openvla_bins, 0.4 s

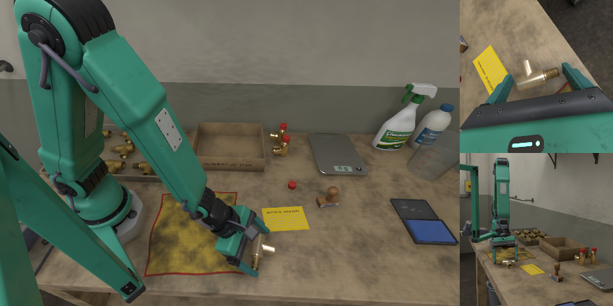R 73 246 544, 61 66 44, -36 73 -58, 99. Camera 590, 0 -72 -70

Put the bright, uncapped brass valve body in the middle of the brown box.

130 132 132 128 128 128 229
